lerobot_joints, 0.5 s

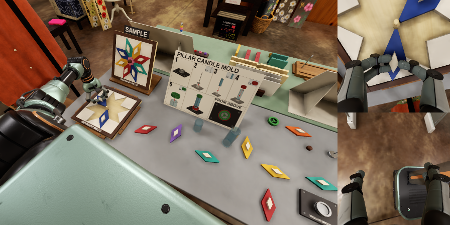R joints -41 15 72 25 -70 -107, -110 -312 631, -60 16 -78, -2 98 22, 126, tips 0 -75 146, 12 74 147, -12 74 147. L joints 12 56 51 61 -84 -49, 380 666 879, -2 -11 -99, -96 28 -2, 12, tips 0 17 130, 12 -12 131, -12 -12 131. Torso joints 803. Base. Head 32 55. Camera 113 40 1553, 49 30 -82, 53 -85 0
{"right_j1.pos": -40.6, "right_j2.pos": 14.5, "right_j3.pos": 71.6, "right_j4.pos": 25.3, "right_j5.pos": -70.2, "right_j6.pos": -106.8, "right_grip.pos": 100, "right_thumb_x.pos": 0.0, "right_thumb_y.pos": -74.9, "right_thumb_z.pos": 145.6, "right_index_x.pos": 11.5, "right_index_y.pos": 73.7, "right_index_z.pos": 146.7, "right_middle_x.pos": -11.5, "right_middle_y.pos": 73.7, "right_middle_z.pos": 146.7, "left_j1.pos": 12.1, "left_j2.pos": 56.5, "left_j3.pos": 50.9, "left_j4.pos": 60.6, "left_j5.pos": -83.8, "left_j6.pos": -49.4, "left_grip.pos": 9, "left_thumb_x.pos": 0.0, "left_thumb_y.pos": 16.6, "left_thumb_z.pos": 129.8, "left_index_x.pos": 11.5, "left_index_y.pos": -12.1, "left_index_z.pos": 130.6, "left_middle_x.pos": -11.5, "left_middle_y.pos": -12.2, "left_middle_z.pos": 130.5, "t1.pos": 802.5, "forward.pos": 0.0, "left.pos": 0.0, "turn_left.pos": 0.0, "pan.pos": 31.9, "tilt.pos": 55.0}

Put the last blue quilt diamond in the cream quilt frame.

{"right_j1.pos": -40.6, "right_j2.pos": 14.5, "right_j3.pos": 71.6, "right_j4.pos": 25.2, "right_j5.pos": -70.2, "right_j6.pos": -106.8, "right_grip.pos": 100, "right_thumb_x.pos": 0.0, "right_thumb_y.pos": -74.9, "right_thumb_z.pos": 145.6, "right_index_x.pos": 11.5, "right_index_y.pos": 73.6, "right_index_z.pos": 146.8, "right_middle_x.pos": -11.5, "right_middle_y.pos": 73.6, "right_middle_z.pos": 146.8, "left_j1.pos": 4.4, "left_j2.pos": 57.9, "left_j3.pos": 59.2, "left_j4.pos": 60.6, "left_j5.pos": -77.6, "left_j6.pos": -42.9, "left_grip.pos": 0, "left_thumb_x.pos": 0.0, "left_thumb_y.pos": 11.4, "left_thumb_z.pos": 127.5, "left_index_x.pos": 11.5, "left_index_y.pos": -5.7, "left_index_z.pos": 126.8, "left_middle_x.pos": -11.5, "left_middle_y.pos": -6.3, "left_middle_z.pos": 127.1, "t1.pos": 802.5, "forward.pos": 0.0, "left.pos": 0.0, "turn_left.pos": 0.0, "pan.pos": 31.9, "tilt.pos": 55.0}
